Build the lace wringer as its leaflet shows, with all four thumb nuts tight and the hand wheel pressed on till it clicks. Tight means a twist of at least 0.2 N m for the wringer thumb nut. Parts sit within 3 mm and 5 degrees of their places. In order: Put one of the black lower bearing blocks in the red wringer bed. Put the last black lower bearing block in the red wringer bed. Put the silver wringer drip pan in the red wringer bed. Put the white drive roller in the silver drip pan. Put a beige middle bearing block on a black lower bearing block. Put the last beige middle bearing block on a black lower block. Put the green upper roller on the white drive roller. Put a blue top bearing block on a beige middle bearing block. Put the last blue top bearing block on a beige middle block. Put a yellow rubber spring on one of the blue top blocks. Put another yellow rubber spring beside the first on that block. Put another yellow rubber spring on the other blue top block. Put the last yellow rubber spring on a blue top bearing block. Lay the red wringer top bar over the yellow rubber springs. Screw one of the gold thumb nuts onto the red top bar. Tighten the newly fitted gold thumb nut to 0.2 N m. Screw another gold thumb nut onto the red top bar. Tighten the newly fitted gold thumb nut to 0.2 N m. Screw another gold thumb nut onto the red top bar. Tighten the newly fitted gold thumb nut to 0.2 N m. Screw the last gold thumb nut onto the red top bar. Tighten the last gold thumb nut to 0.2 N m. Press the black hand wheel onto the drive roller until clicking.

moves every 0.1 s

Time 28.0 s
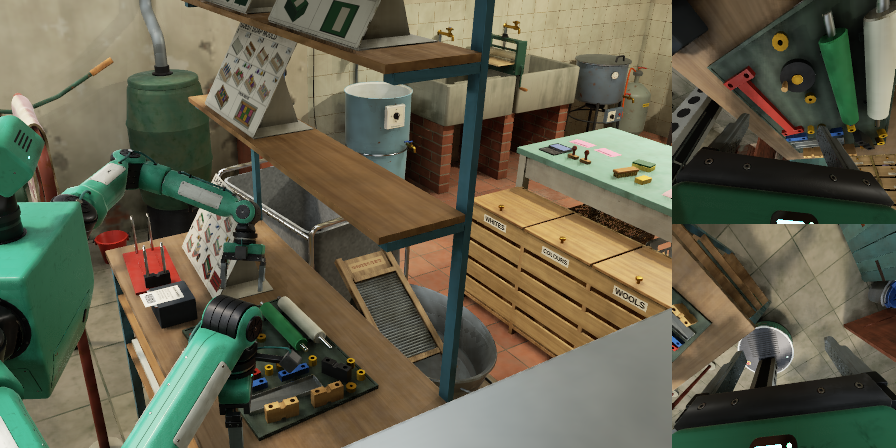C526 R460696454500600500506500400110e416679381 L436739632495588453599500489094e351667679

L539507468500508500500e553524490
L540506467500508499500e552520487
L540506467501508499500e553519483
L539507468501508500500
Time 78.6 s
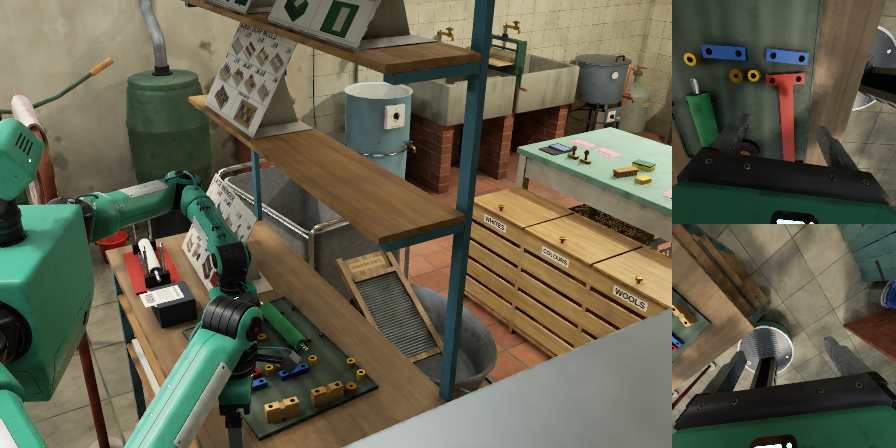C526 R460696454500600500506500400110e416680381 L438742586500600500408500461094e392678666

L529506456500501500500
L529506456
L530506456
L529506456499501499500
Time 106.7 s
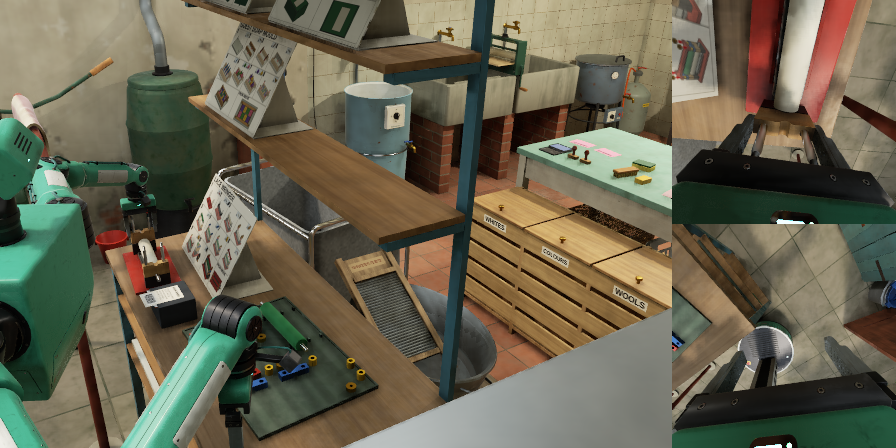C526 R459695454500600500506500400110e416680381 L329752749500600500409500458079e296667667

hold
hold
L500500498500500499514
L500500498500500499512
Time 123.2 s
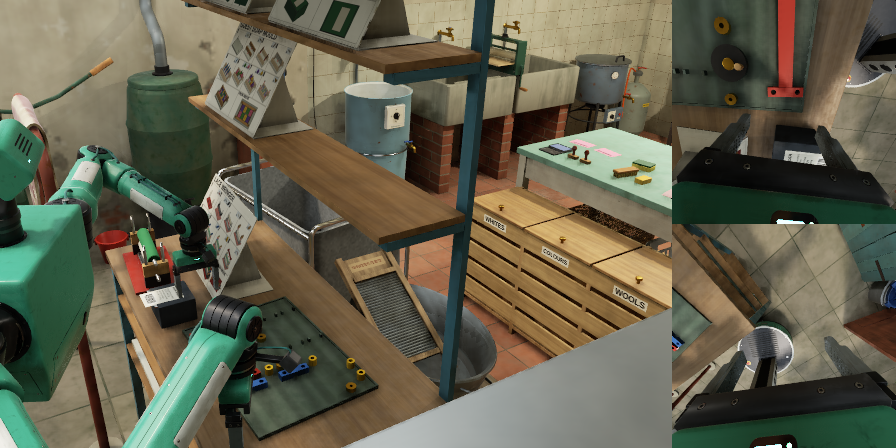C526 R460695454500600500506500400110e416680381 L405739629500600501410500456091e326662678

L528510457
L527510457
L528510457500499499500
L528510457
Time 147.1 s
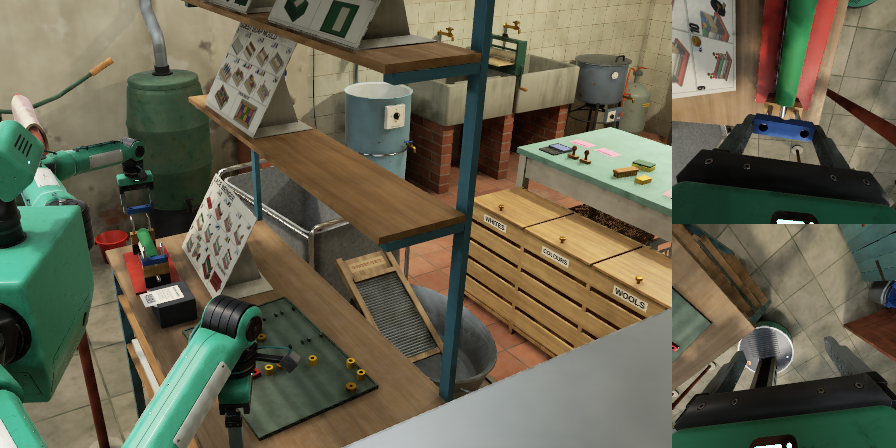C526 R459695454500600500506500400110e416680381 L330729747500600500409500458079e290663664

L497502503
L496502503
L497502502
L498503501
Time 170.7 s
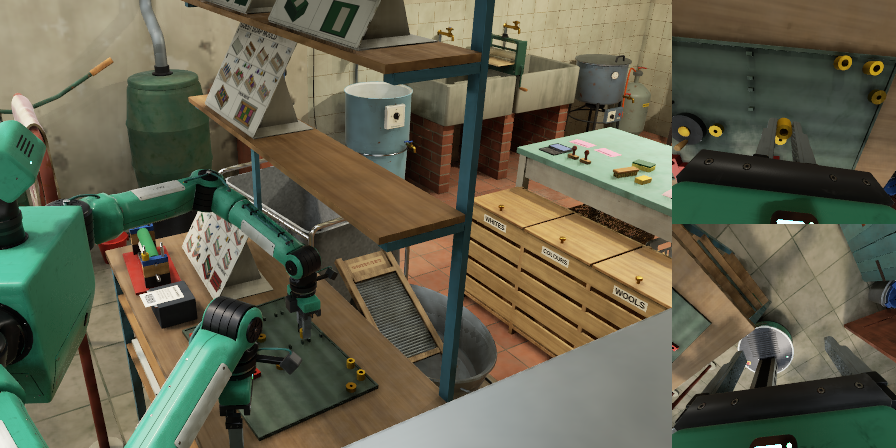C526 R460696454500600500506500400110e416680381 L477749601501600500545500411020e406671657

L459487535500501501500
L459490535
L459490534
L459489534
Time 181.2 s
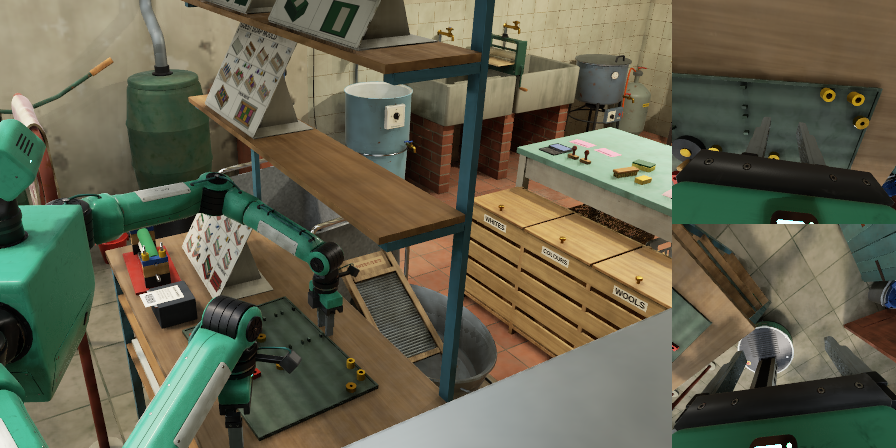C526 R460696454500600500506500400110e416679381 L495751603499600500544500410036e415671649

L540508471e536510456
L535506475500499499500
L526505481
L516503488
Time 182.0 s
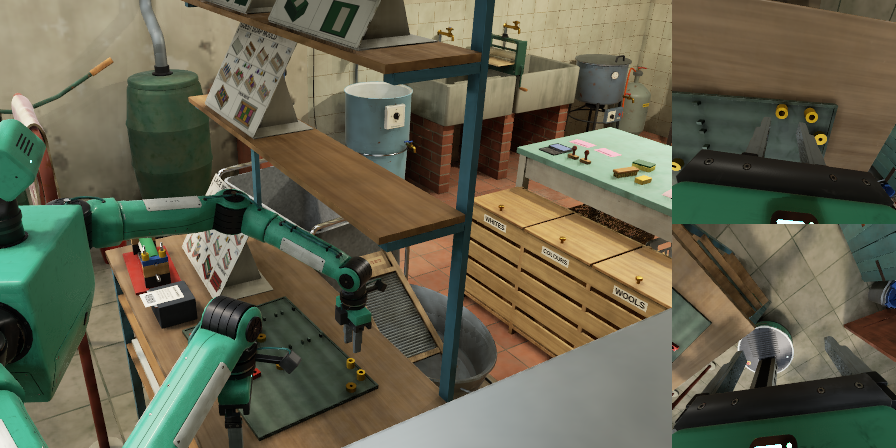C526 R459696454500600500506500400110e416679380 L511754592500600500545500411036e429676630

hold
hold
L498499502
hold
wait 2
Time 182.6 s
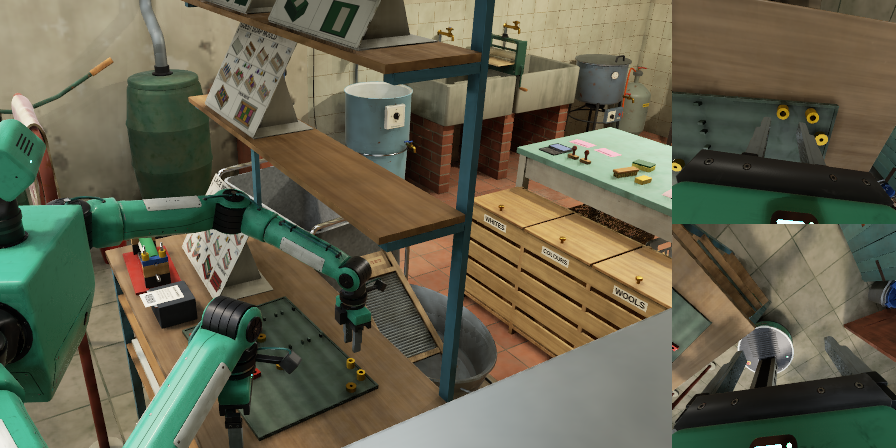C526 R460696454500600500506500400110e416679380 L511755592500600500545500411036e429676630

L498511500
L497522500
L497527500
L499525501
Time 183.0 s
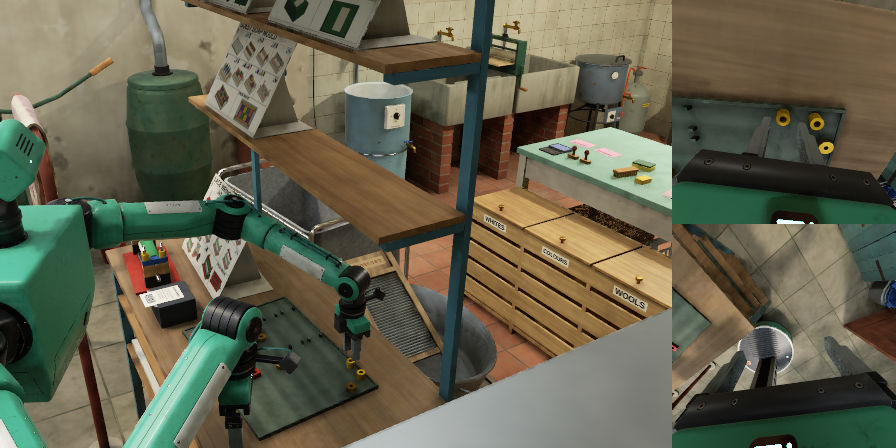C526 R460696454500600500506500400110e416679380 L510763592500600500545500411036e429680629

L498520501
L498513500e504506492
L498506500
hold
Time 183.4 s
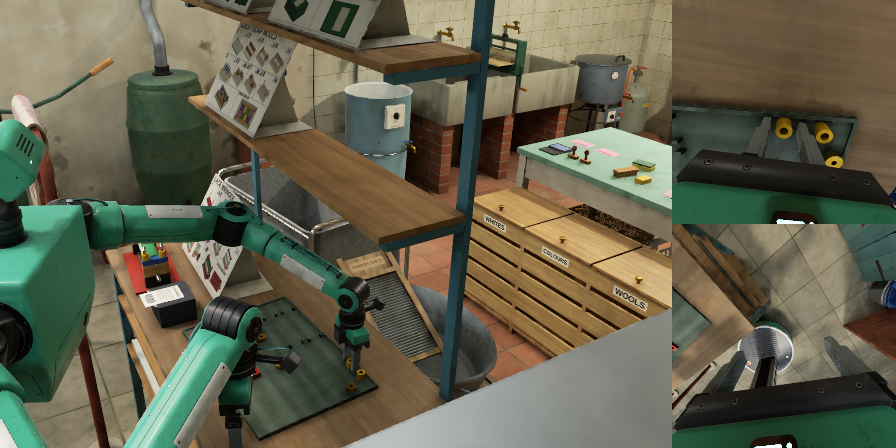C526 R460696454500600500506500400110e416679381 L510769592500600500545500411036e429683627

hold
L499499500500500500464
hold
hold
hold
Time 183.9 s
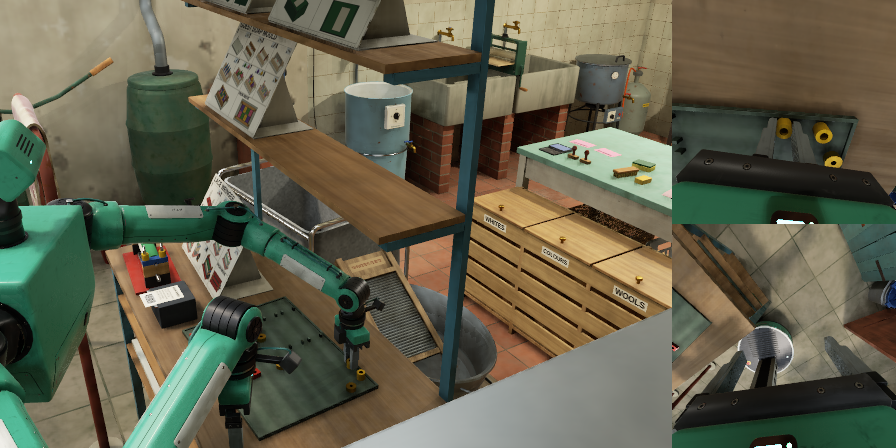C526 R460696454500600500506500400110e416679381 L510769592500600500545500411021e430683627

hold
hold
L499489501
L499478501
L499465500
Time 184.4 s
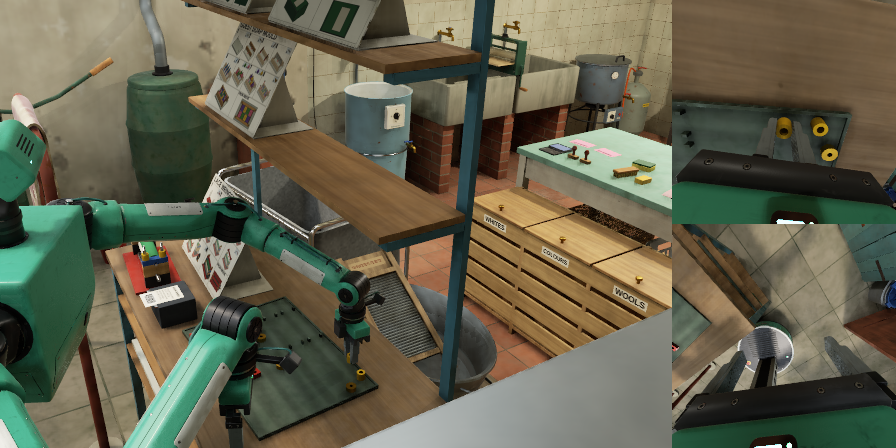C526 R460696454500600500506500400110e416679381 L510763592500600500545500411021e429681629

L499454500
L498448502e500474507
L494448504
L483458513
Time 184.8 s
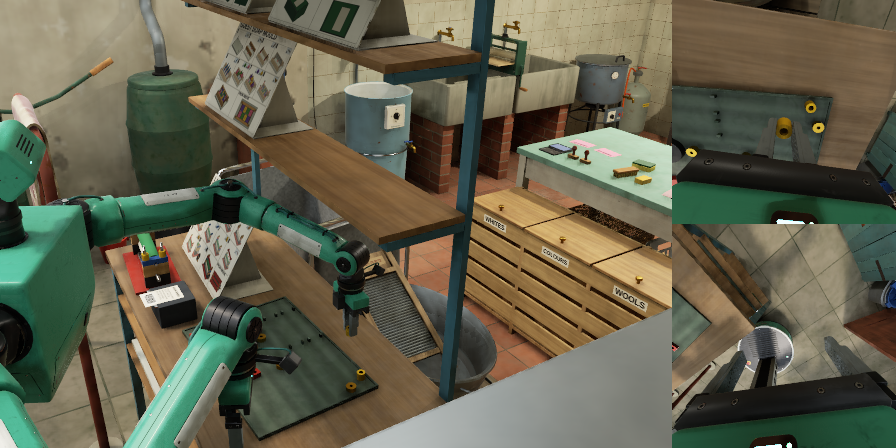C526 R460696454500600500506500400110e416679381 L509741593500600500545500411021e427670634

L470471523
L461484530500501500500
L458492533e467493537
L456496534e465494535
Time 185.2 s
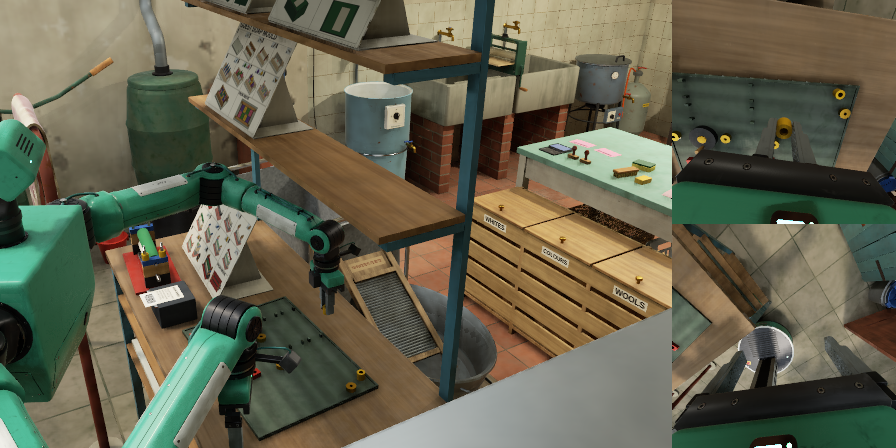C526 R459695454500600500506500400110e416679380 L492735607501600500544500410021e414665651

L456496534e463495533
L457496534
L457496533
L456496533
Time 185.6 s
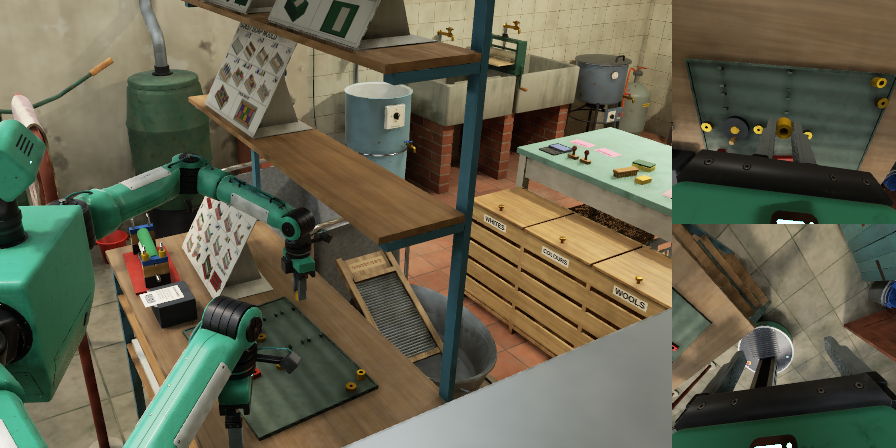C526 R460696454500600500506500400110e416679381 L473733621501600500544500410021e395663665

L456496533
L457495533
L457495533500501501500
L457495532
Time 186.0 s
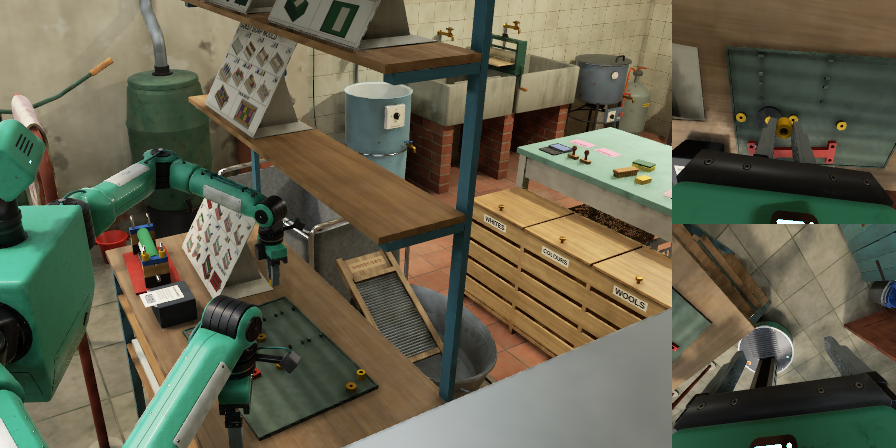C526 R459695454500600500506500400110e416679381 L456732634501600500544500410021e373663675

L457496532
L457496533
L457495533
L458495532
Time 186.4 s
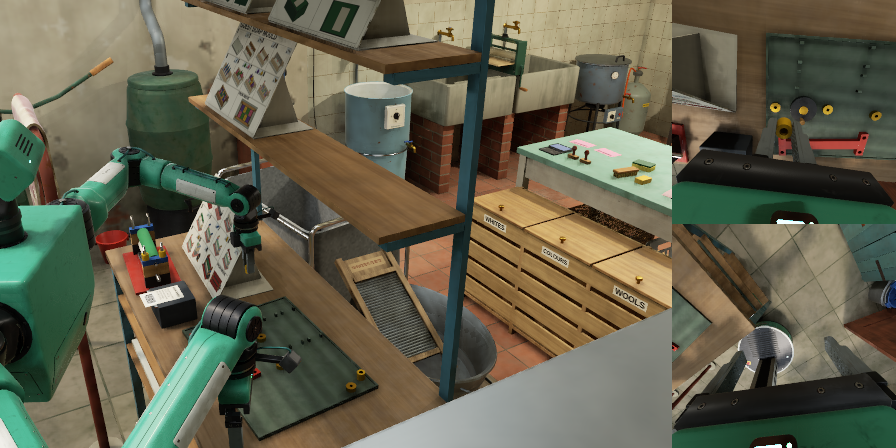C526 R459695454500600500506500400110e416679381 L435730651500600500543500410021e350663679

L458495532
L458495532
Re501499501 L457495532e452504495
L457495532
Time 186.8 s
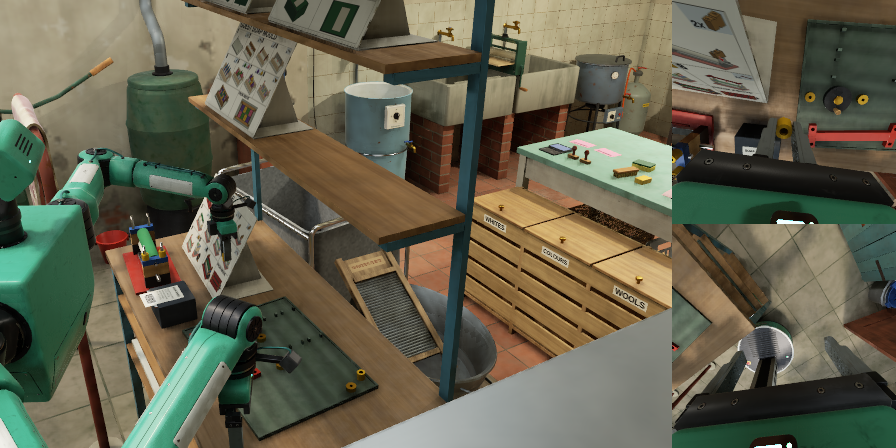C526 R459696454500600500506500400110e416679381 L416728665500600500543500410021e327664678

L457495532
L458495532500501500500
L458495532e462502487
L458496533e463504485
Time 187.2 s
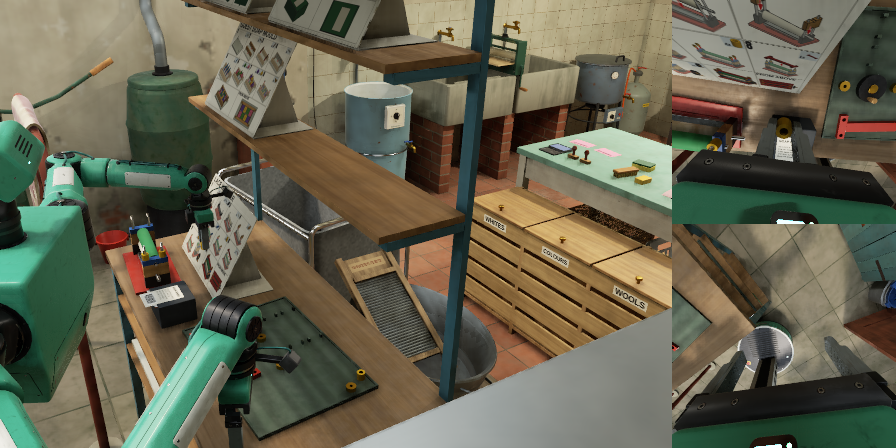C526 R459696454500600500506500400110e416679381 L397727680500600500543500410021e307665672

L458496534e467505485
L459497534
L459498534
L460498535
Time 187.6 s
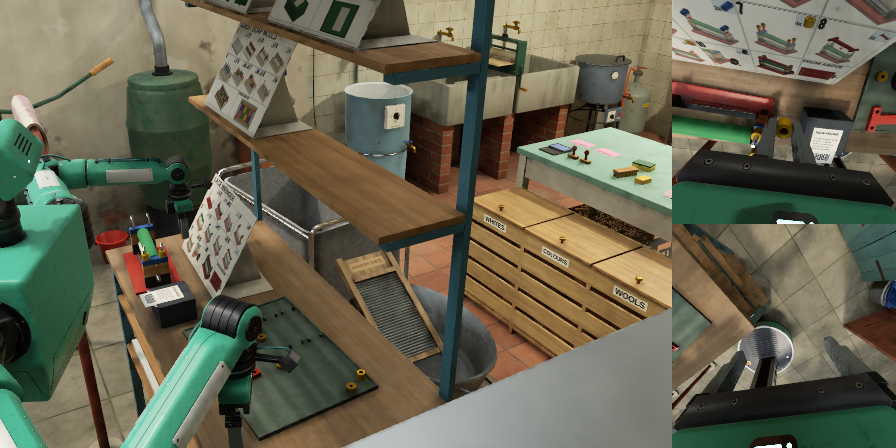C526 R459695454500600500506500400110e416679381 L379726696500600500543500410021e293666665

L461499536e483502489
L462499537e485503490
L462500538e488500492
L462500537e493500495
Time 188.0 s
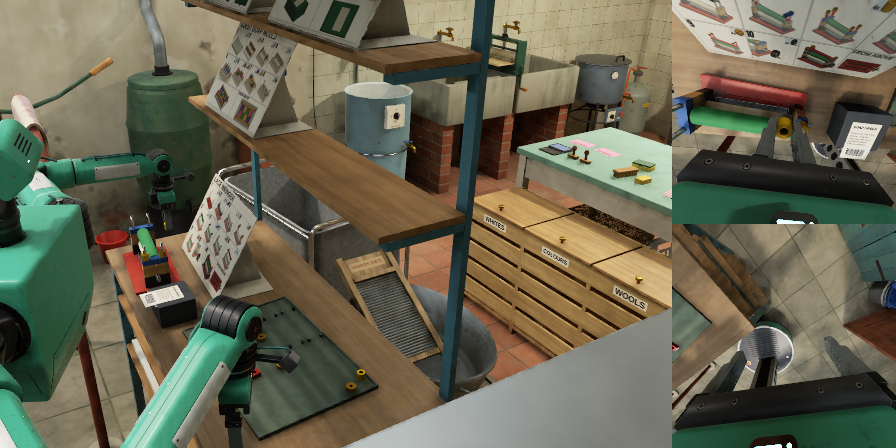C526 R459696454500600500506500400110e416679381 L362726712500600500543499410021e286666661

L462499537e493500495
L462500537e496499497
L462500537e500502500
L462500537
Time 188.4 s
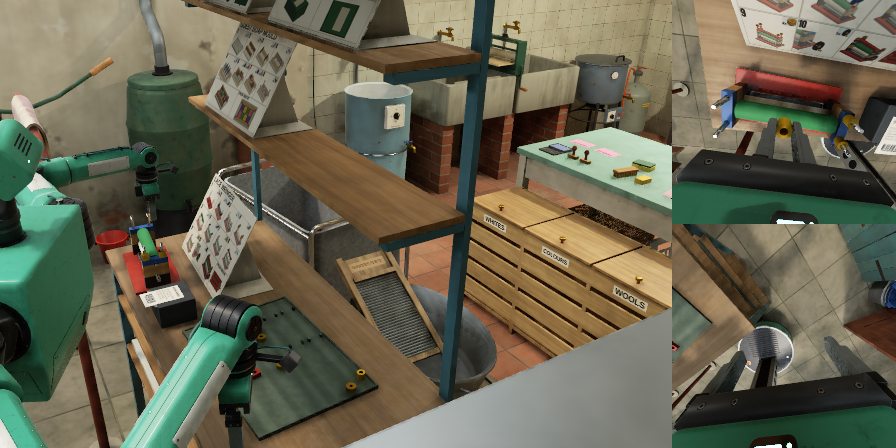C526 R460695454500600500506500400110e416679381 L345727729500600499543499410021e284667659

L462500537
L464500536
L467500533
L474499526
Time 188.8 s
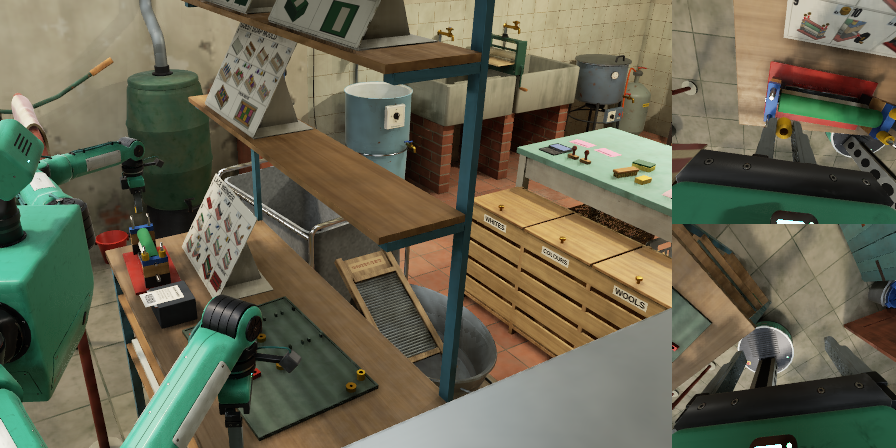C526 R459695454500600500506500400110e416679381 L329727745500600499543499410021e287666662

L483499517501501500500
L491499508
hold
hold
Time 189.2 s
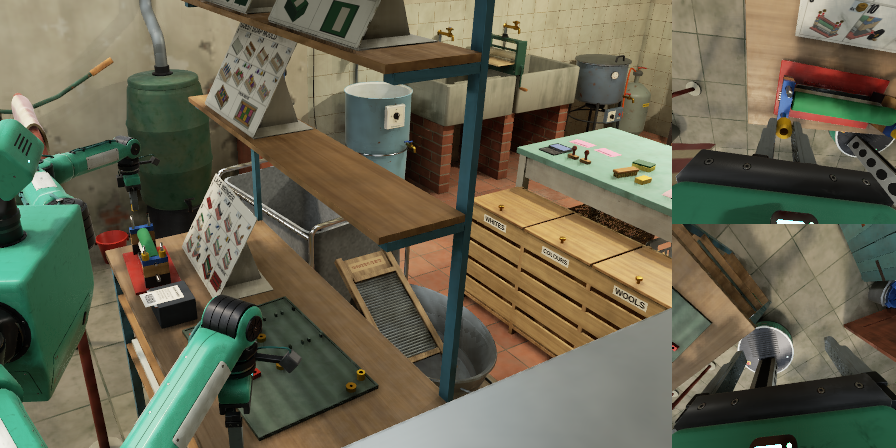C526 R459695454500600500506500400110e416679381 L326728748500600500542500409021e289666663

hold
hold
hold
L500499498
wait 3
L498499498
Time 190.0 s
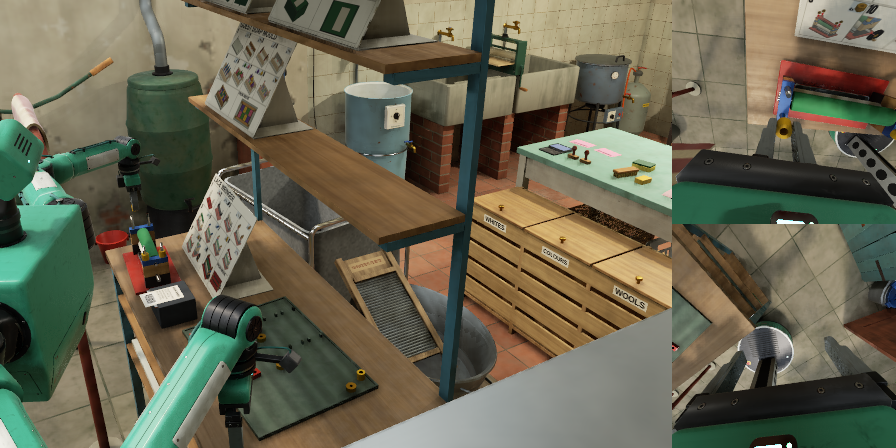C526 R459695454500600500506500400110e416679381 L326728748500600500542500409021e289666663

L497500497
L495501497
L495502497
L495502496
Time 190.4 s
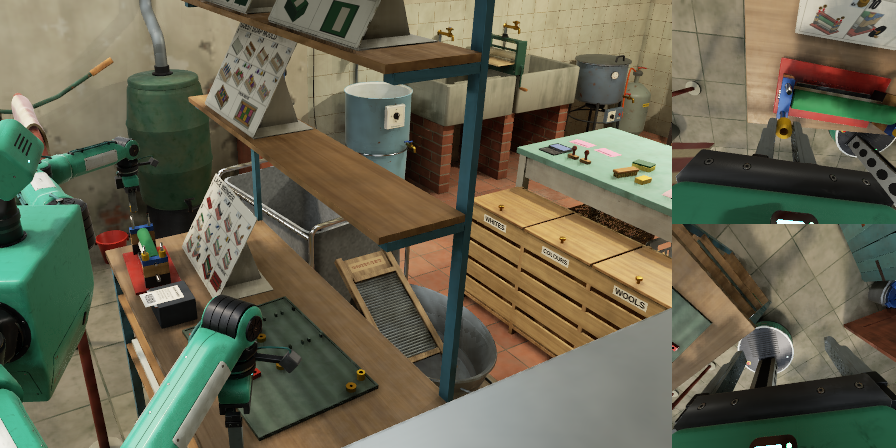C526 R459695454500600500506500400110e416679381 L325729747500600500542500409021e288667662

L495502496
L495502497
L495501497
L496502497
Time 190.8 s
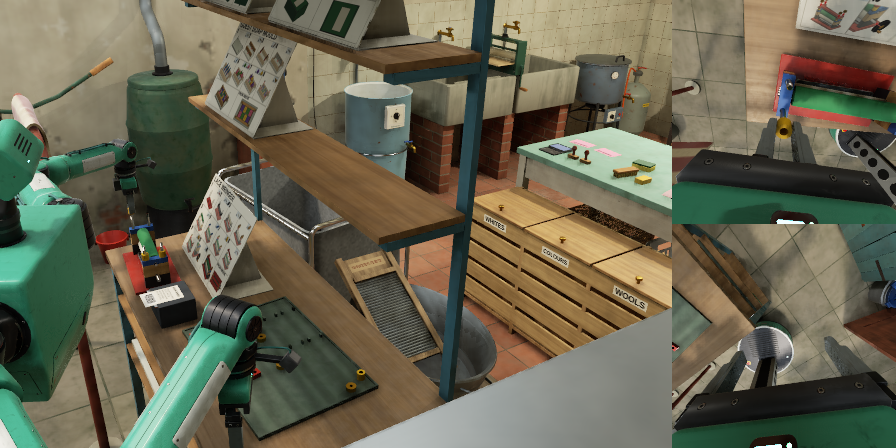C526 R459695454500600500506500400110e416679381 L323730746500600500542500409021e286667661

L497504498
L498504498
L499504499
L499504499
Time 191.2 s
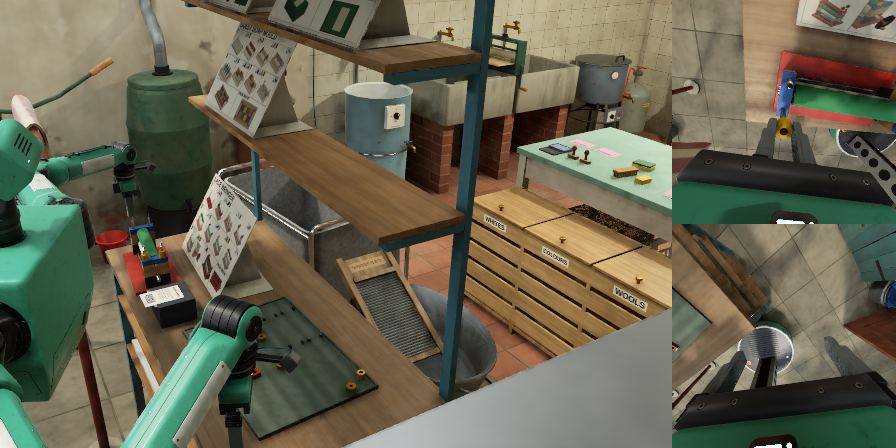C526 R459695454500600500506500400110e416679381 L323732745500600500542500409021e286668661

L499504499
L499504499
hold
hold
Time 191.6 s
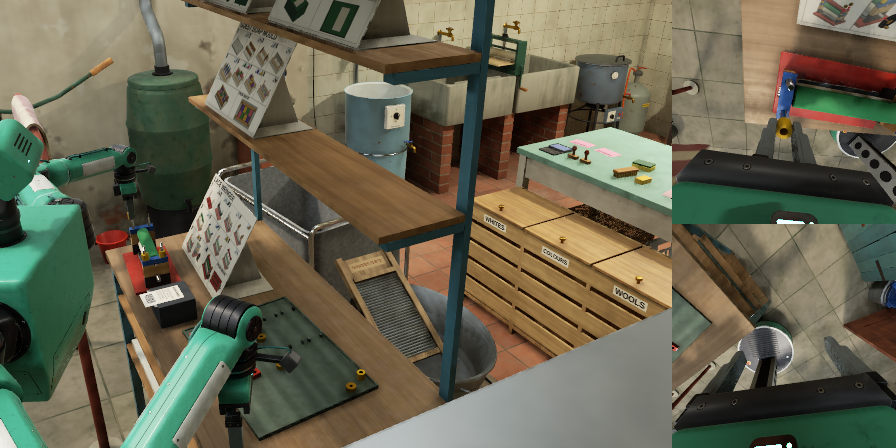C526 R459695454500600500506500400110e416679381 L323734746500600500542500409021e286669661

hold
hold
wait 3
L499507498
L499516498
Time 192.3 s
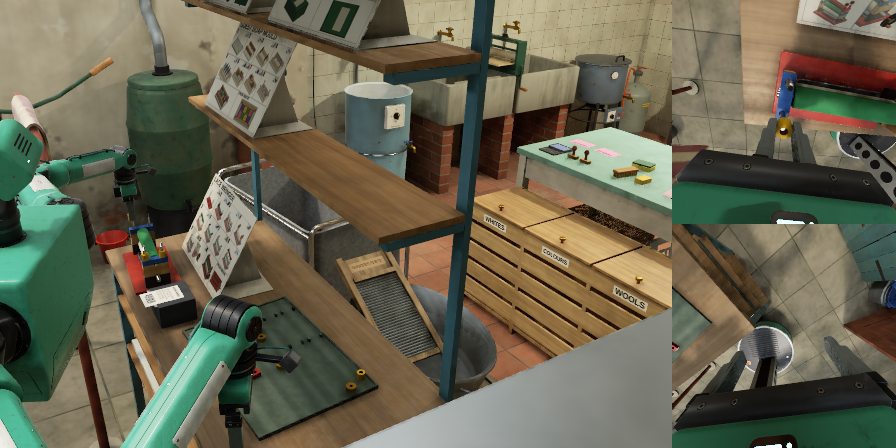C526 R459695454500600500506500400110e416679381 L323736746500600500542500409021e286669661

L498518499
L498518498
L499512498
L499507498
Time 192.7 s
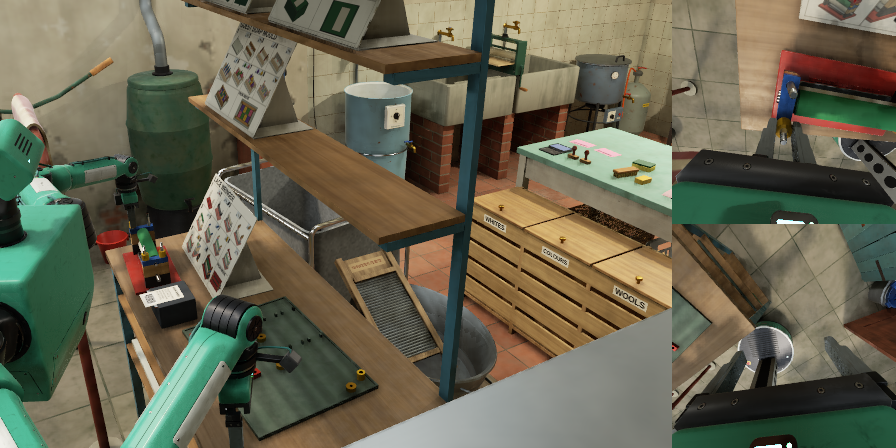C526 R460696454500600500506500400110e416679381 L323743746500600500542500409021e287672661

L499503498
hold
hold
L499499499500500500500
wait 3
L499498499500500500514
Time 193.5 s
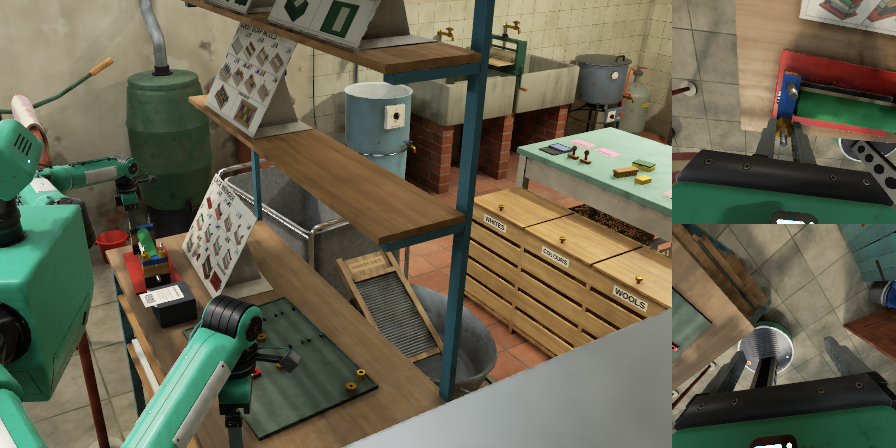C526 R460696454500600500506500400110e416679381 L323744746500600500542500409021e287672661

L499498499500500500512
hold
hold
hold
L499489499
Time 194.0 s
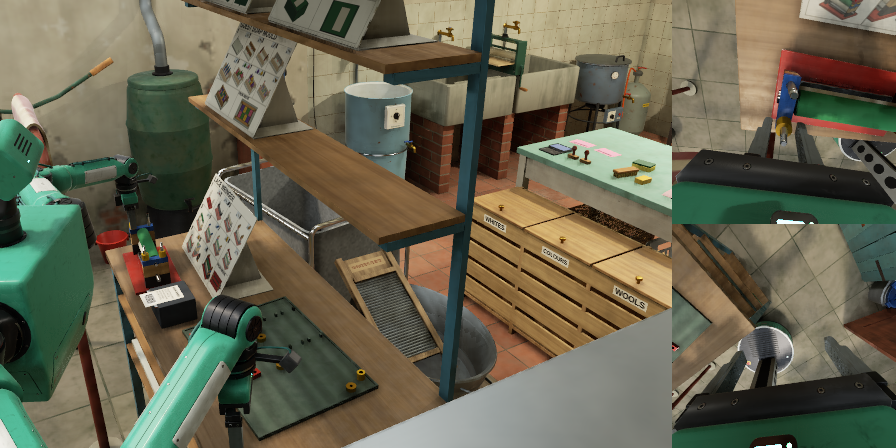C526 R459695454500600500506500400110e416679381 L323743746500600500542500409033e287672661

L499476498
L502464494
L506456490
L517466480
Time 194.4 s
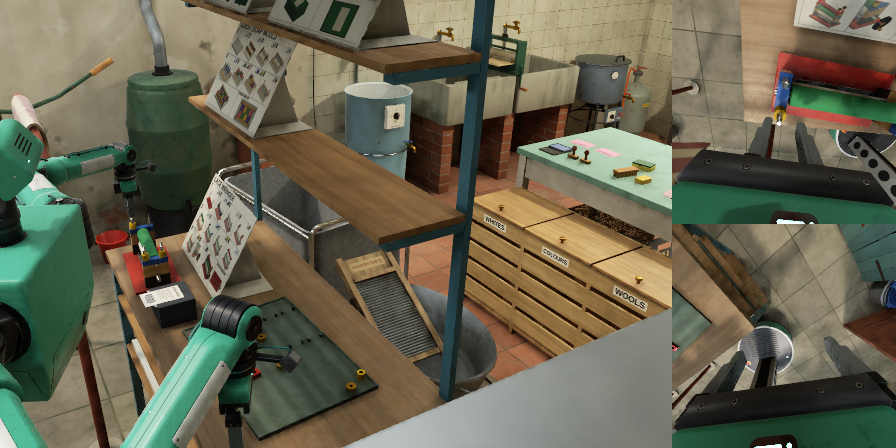C526 R459695454500600500506500400110e416679381 L324732744500600500542500409033e284666660

L530485468500500500503
L536497462
L537501461499499500500e496502497
L537502460e498504498
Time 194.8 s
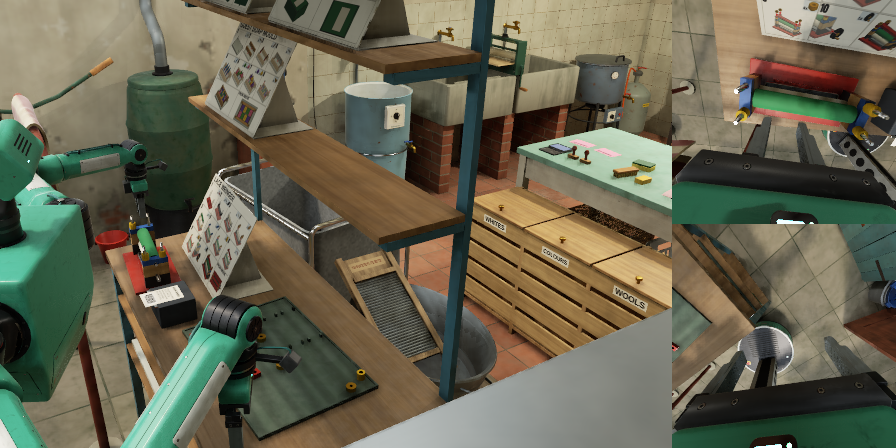C526 R460696454500600500506500400110e416679381 L339726729499600500542501409036e281664657

L536502460
L536502460
L536502460
L537501460e506502505
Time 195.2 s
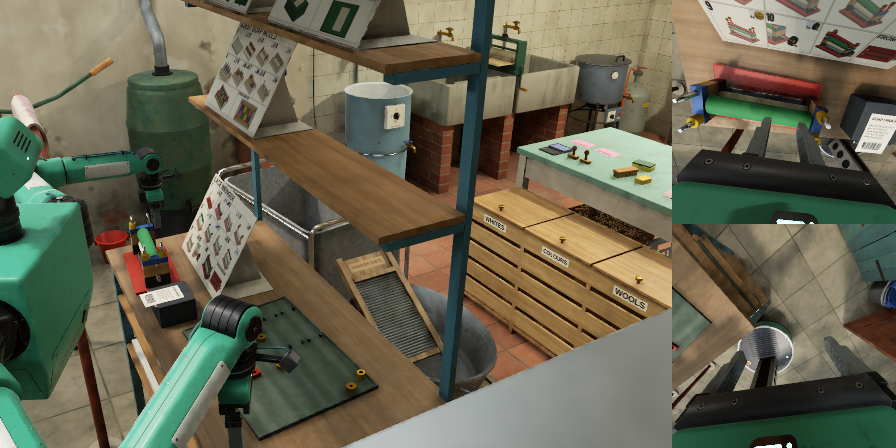C526 R459696454500600500506500400110e416678381 L356727712500600500543501410036e281664657

L537502460e510502508
L538502461e515502511
L537502462e519502513
L538503462e521502514
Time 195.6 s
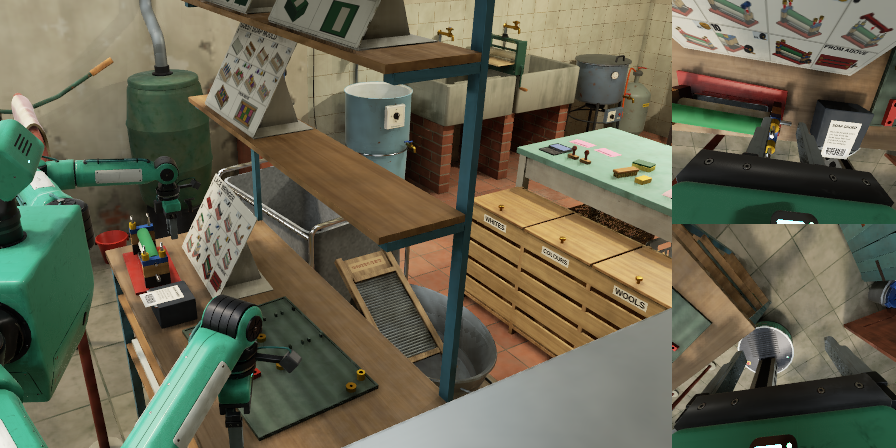C526 R460695454500600500506500400110e416679381 L371728697500600500543501410036e287665662

L538504463
L538505463
L539506464
L540506465e538500518
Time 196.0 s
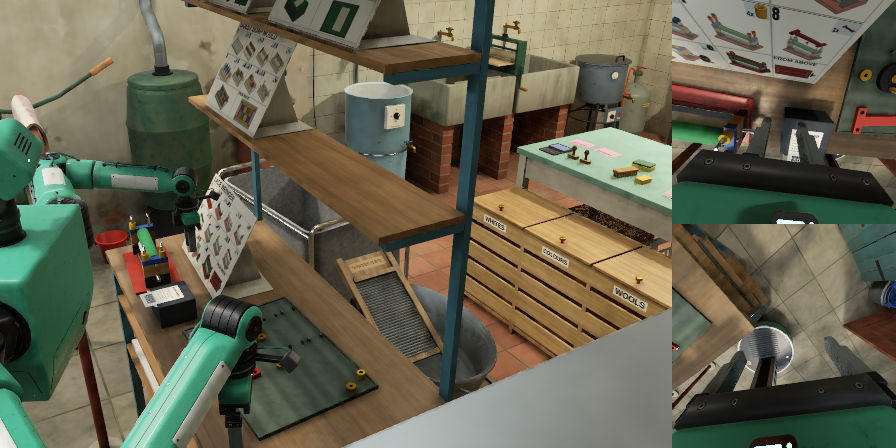C526 R459696454500600500506500400110e416679381 L391730679500600500543500410036e300664669

L539506466500499500500e540502517
L540506466e544501516
L540507466
L540507466
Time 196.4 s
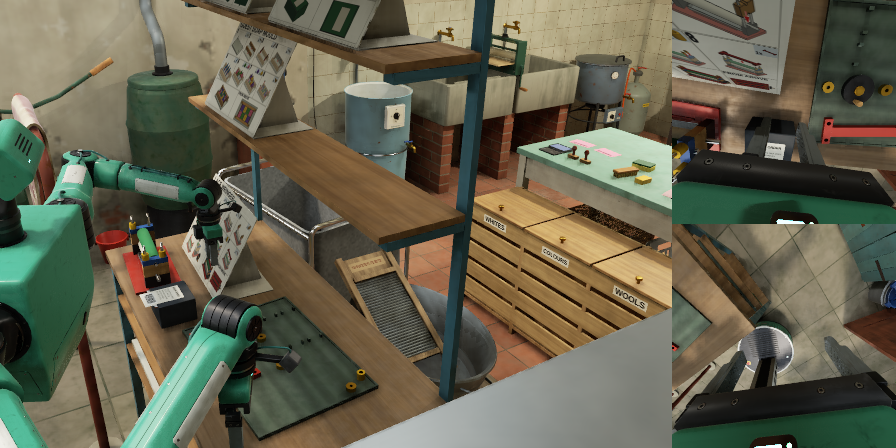C526 R460695454500600500506500400110e416679381 L410734665499600500544501410036e319664676

L539507467
L540507467
L540506466
L540506466
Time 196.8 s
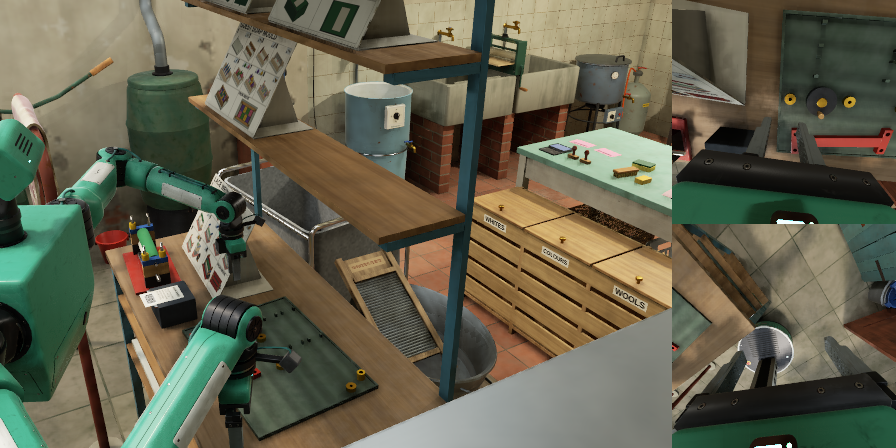C526 R460696454500600500506500400110e416679381 L428737650499600500544501410036e342664679

L540507466
L540507466
L540507466e556500490
L539506467e554499487
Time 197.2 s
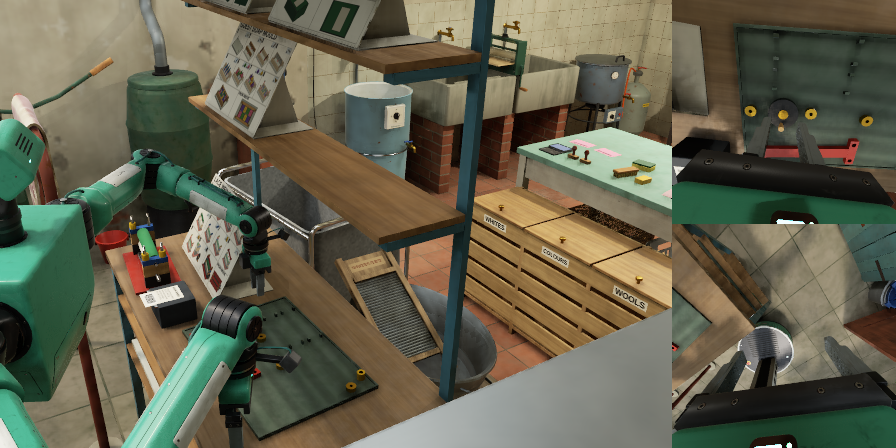C526 R460695454500600500506500400110e416679381 L447741635499600500544500410036e367664677

L539506467e553501483
L540507467e552503480
L540507467500499499500
L540507466
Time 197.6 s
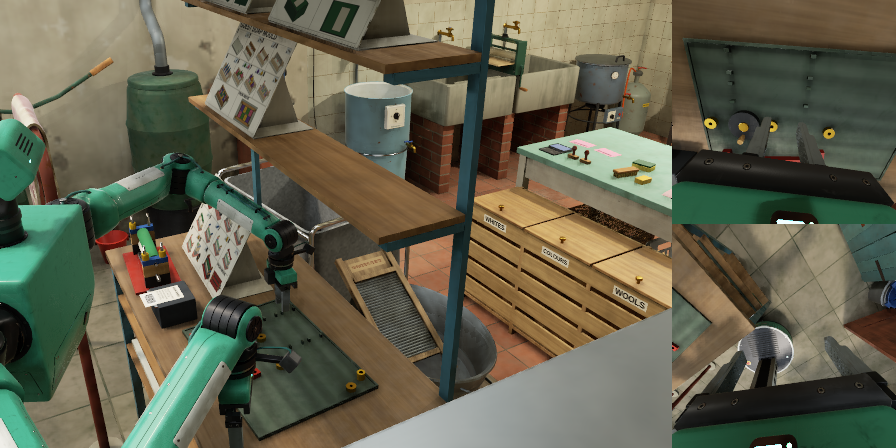C526 R460696454500600500506500400110e416679380 L465745621500600500544500410036e390665668

L540507467
L540507467
L540507467e543505466
L540507467e543505462
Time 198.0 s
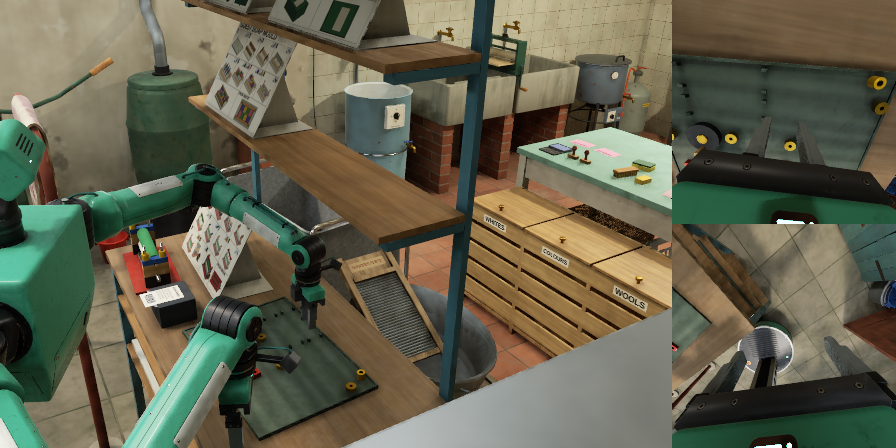C526 R460696454500600500506500400110e416679380 L482748608499600500545500411036e409668655

L540506467
L540506467
L540506468
L538507469
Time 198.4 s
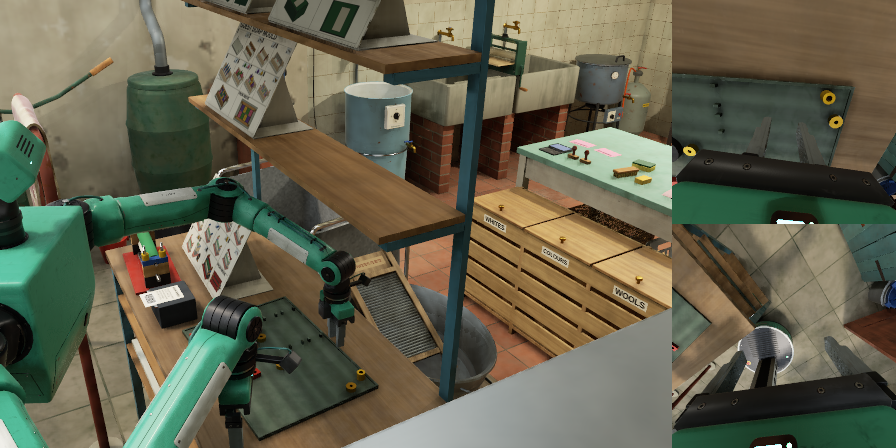C526 R460696454500600500506500400110e416679381 L503751591499600500545500410036e425672637

L536507470
L529504476e522507457
L520503484
L510501493
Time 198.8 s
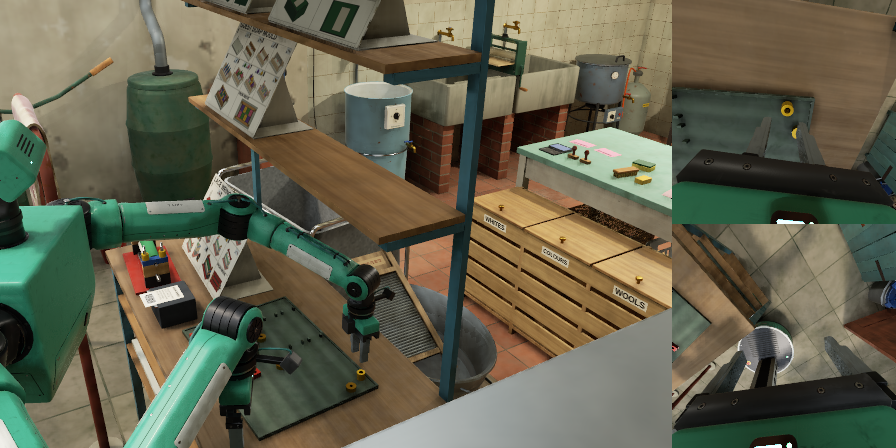C526 R460696454500600500506500400110e416679380 L516754581499600500545500411036e435675620

L502500499
hold
hold
hold
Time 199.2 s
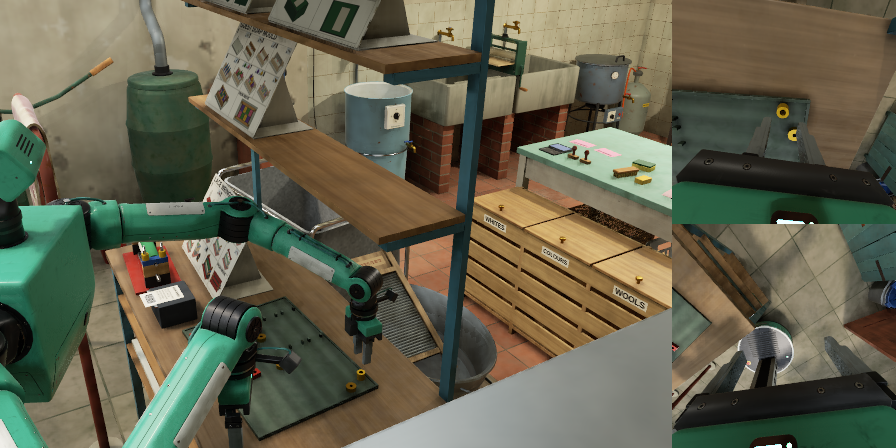C526 R460696454500600500506500400110e416679380 L517754580500600500544500410036e435676618

hold
hold
L498499502
hold
hold
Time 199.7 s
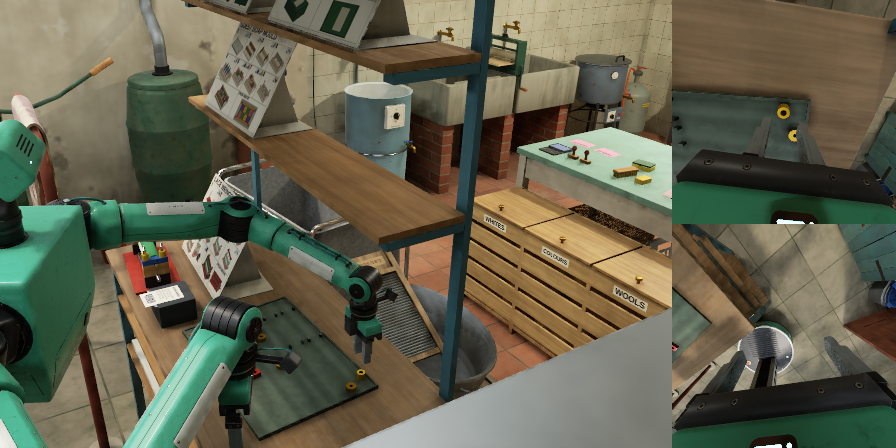C526 R460696454500600500506500400110e416679380 L517754580500600500544500410036e435676619

hold
L499511501
L498523501500499500500
L498528500
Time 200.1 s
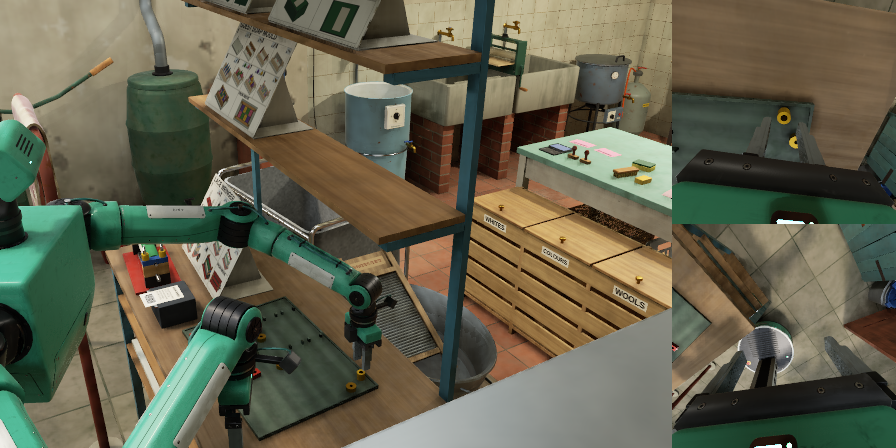C526 R460696454500600500506500400110e416679380 L517761581500600500545500411036e435679618

L499526500
L498520500
L498512501
L499505501
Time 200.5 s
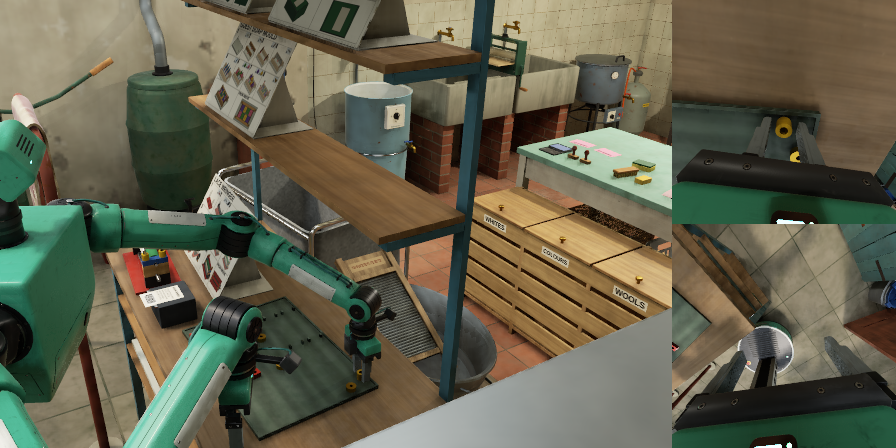C526 R460696454500600500506500400110e416679380 L517769581500600500545500411036e435684615

hold
hold
L498499500500500500464
hold
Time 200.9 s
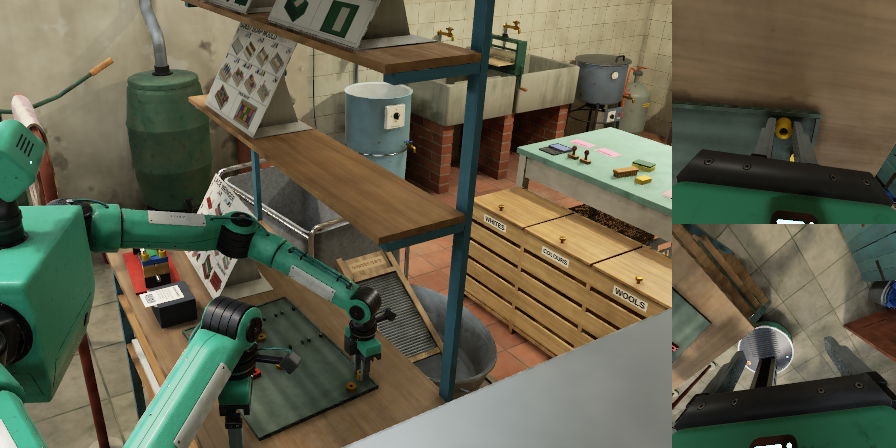C526 R460696454500600500506500400110e416679380 L517770581500600500545500411021e435685615

hold
hold
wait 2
L499489501e502493498
L499478501
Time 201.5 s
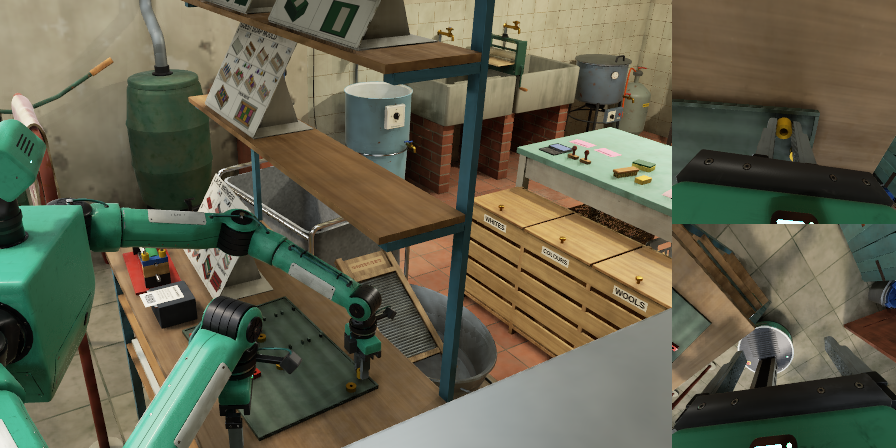C526 R460696454500600500506500400110e416679380 L517766581500600500545500411021e435683615

L499464501
L497454502
L489452508e496474519
L479459516e489475529
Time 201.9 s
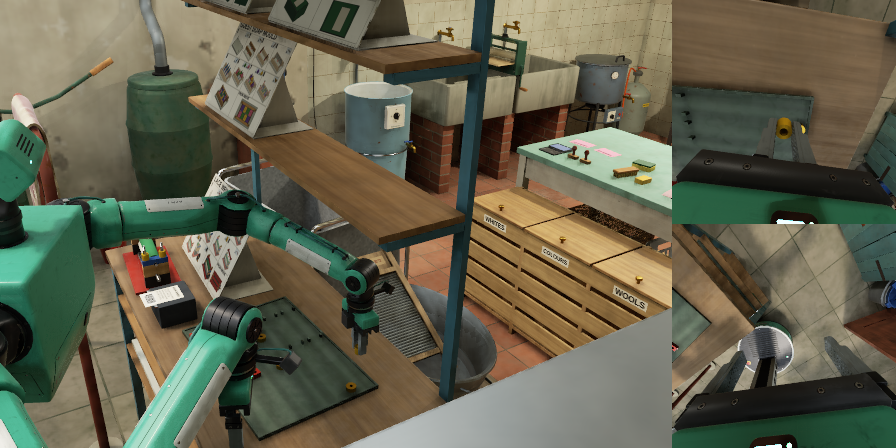C526 R460696454500600500506500400110e416679380 L514748583500600500545500411021e434673623

L468473525
L459487532
L456493534
L456494534500501501500
